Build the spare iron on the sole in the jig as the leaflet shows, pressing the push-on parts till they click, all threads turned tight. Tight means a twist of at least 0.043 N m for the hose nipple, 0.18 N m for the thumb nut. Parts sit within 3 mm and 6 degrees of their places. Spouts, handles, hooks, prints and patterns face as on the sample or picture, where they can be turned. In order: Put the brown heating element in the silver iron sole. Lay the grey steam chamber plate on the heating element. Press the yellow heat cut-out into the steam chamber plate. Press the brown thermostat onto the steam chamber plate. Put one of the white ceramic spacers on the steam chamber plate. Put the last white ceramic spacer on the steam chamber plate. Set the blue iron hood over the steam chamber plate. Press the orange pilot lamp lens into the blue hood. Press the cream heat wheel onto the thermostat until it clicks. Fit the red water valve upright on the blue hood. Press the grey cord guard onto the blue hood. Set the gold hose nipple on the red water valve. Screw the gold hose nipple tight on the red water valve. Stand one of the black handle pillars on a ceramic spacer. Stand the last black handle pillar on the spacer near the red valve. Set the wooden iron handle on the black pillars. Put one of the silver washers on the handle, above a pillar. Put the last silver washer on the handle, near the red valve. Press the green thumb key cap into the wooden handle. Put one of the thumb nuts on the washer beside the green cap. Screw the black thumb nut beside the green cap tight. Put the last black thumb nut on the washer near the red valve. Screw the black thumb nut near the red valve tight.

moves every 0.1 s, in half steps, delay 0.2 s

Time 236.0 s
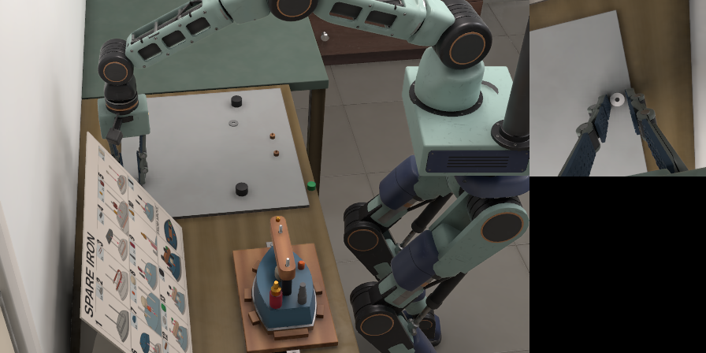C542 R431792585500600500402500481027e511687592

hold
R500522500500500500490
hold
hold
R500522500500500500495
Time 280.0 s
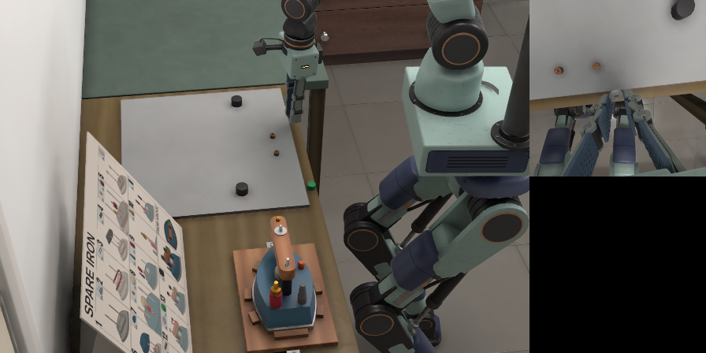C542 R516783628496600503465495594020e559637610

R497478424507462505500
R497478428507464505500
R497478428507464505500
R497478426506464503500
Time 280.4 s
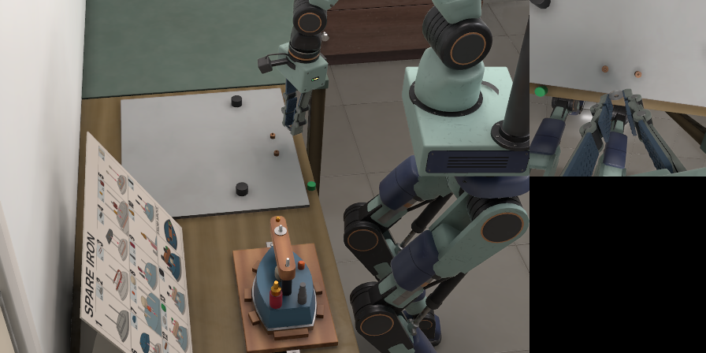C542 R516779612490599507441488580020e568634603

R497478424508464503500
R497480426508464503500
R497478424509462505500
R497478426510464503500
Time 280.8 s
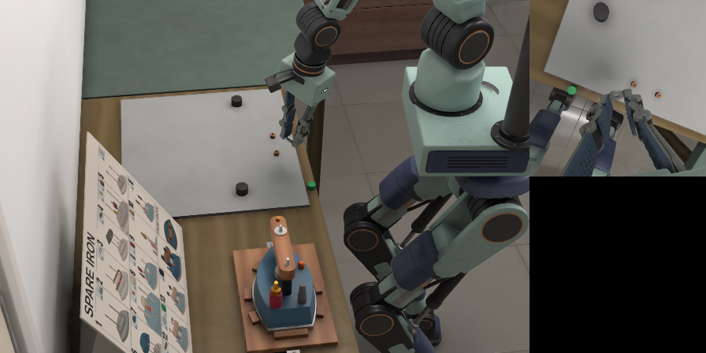C542 R515774595485598510422481559020e574633600

R499480426510466503500
R497480426510464503500
R499478426512464503500
R497478426512464501500e503502472
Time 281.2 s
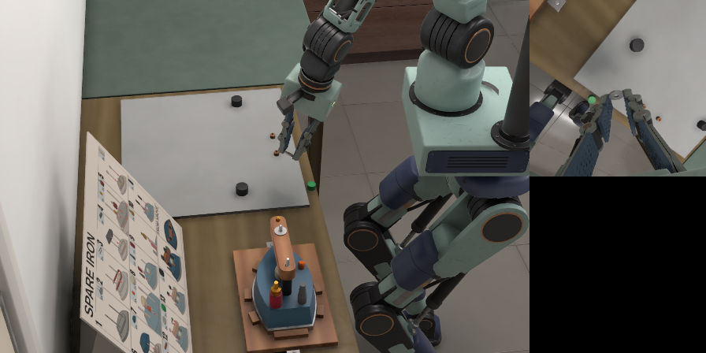C542 R514769579478597514409475534020e577633596

R497480426512466501500
R497480426512464501500
R497478426514464501500
R497478426514466501500
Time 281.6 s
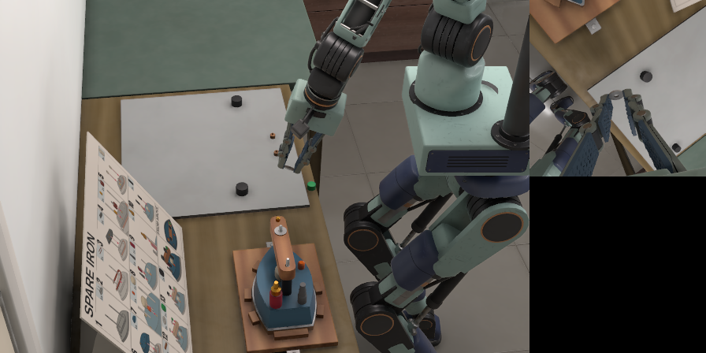C542 R513764563473595517404472506020e577633590

R497478424514466501500
R497478426514466501500
R497478426516466500500
R497478424516464500500
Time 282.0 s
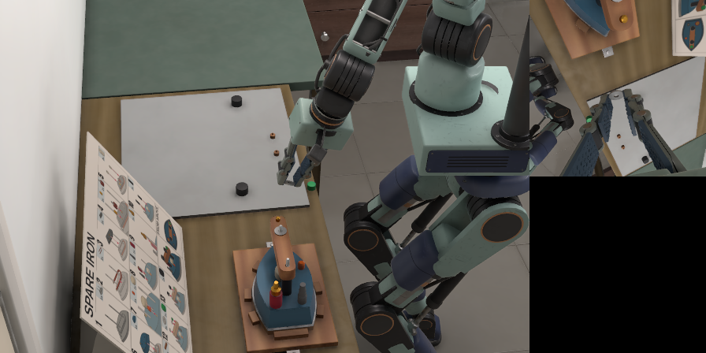C542 R513759547468593520406473479020e576635583

R497480426516466500500
R497480428516466500500
R497480426518468500500
R497478426518468498500
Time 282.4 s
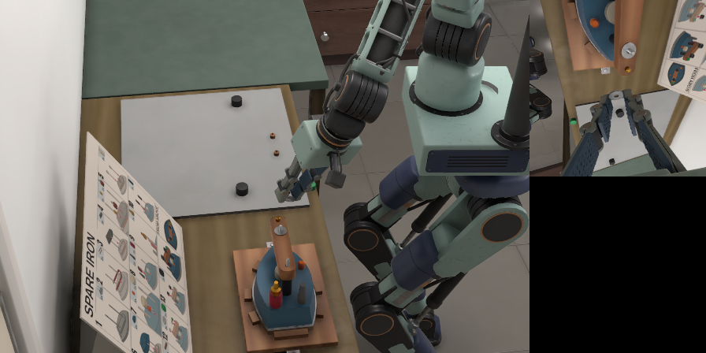C542 R512755531463590523415477452020e573639575

R497478426518468498500
R497478428518468498500
R497480428518468498500
R497482430518468498500
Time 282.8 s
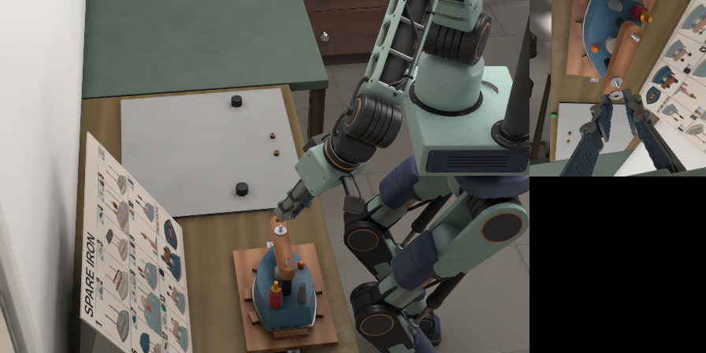C542 R511750514458587526429487430020e571644565

R498488434518470498500
R497502448514478501500
R497516466510486501500
R498522484
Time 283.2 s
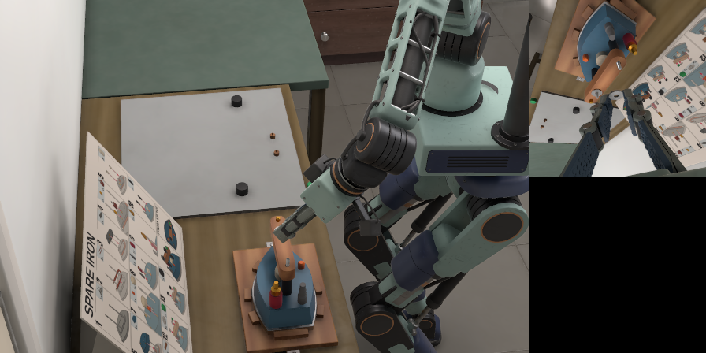C542 R511747501454584529445498416020e568651556

R500520496500498500500
R500512500e506502497
hold
hold
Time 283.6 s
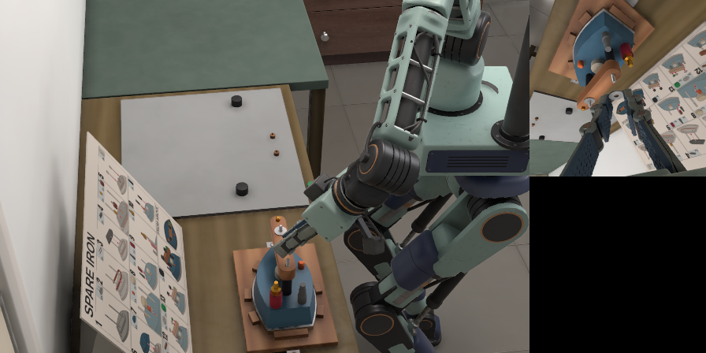C542 R510751499453583529448500415020e568654553

hold
R500508500
R500516500
R500524500
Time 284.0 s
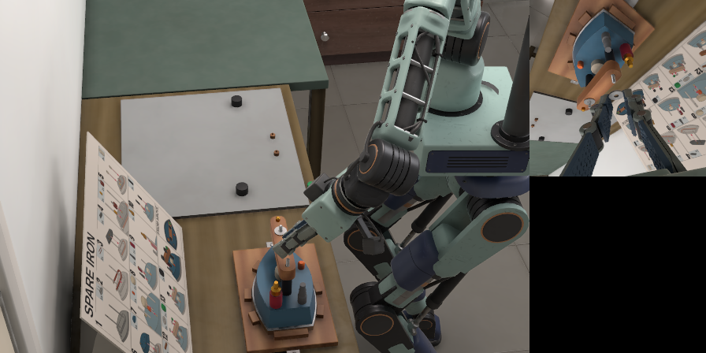C542 R511752499453583529448500415020e568654553

R500524500
R500520500
R500516500
R500510500
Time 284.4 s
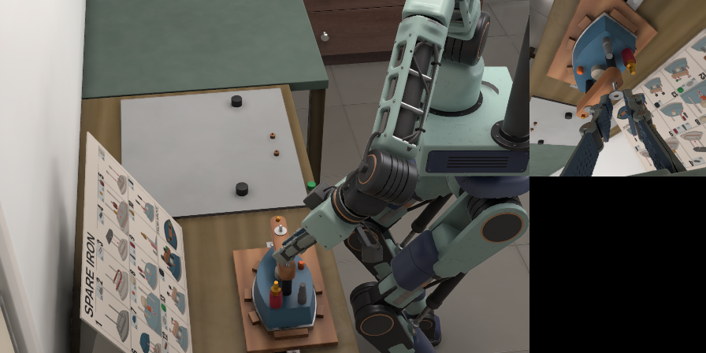C542 R510757499453583529448500415020e568656551

R500506500
hold
hold
R500500500
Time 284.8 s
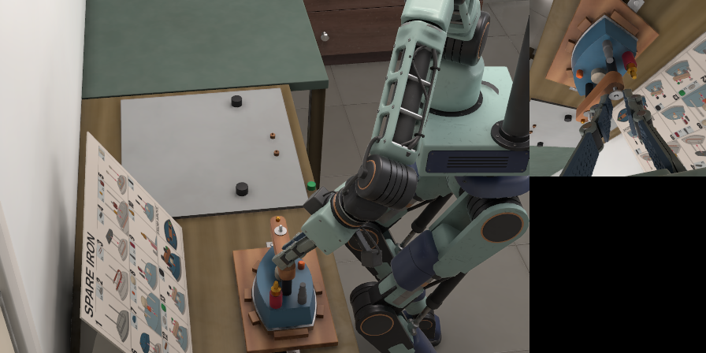C542 R510758499453583529448500415020e568656551

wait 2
R500504500
R500506500
R500508500
R500506500500500500510
R500504500
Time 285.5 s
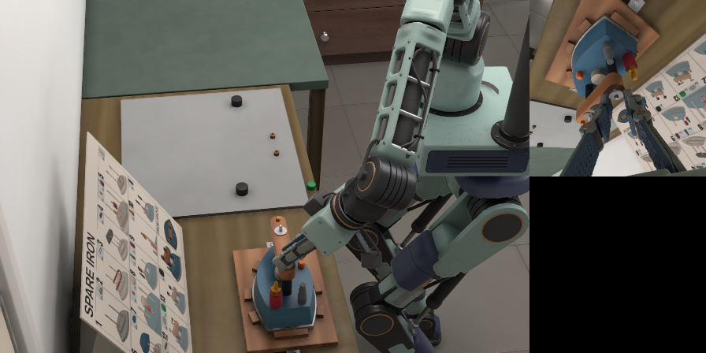C542 R510759499453583529448500415020e567657550

hold
hold
hold
hold
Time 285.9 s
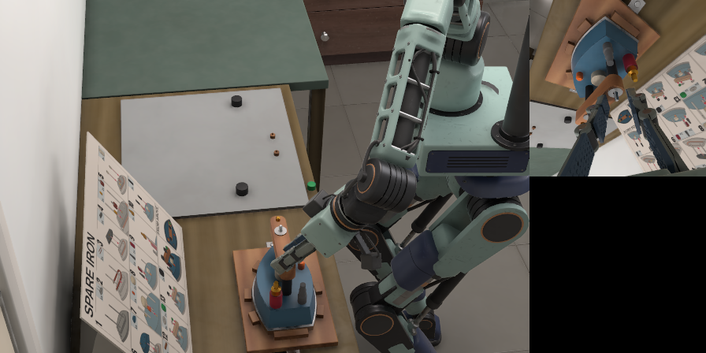C542 R510760499453583529448500415030e567657550

R500488500
R500474500
R500450500
R500434502
R503434510500498496500
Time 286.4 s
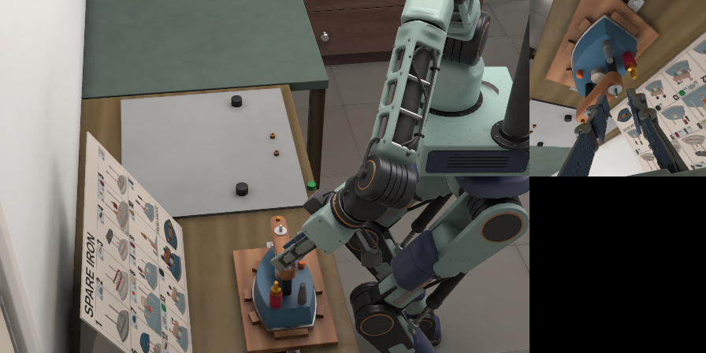C542 R511756499453583529448500415030e568655552

R504450524499498492500
R507480548497498486500
R511512567494496480493
R514534585494494476500
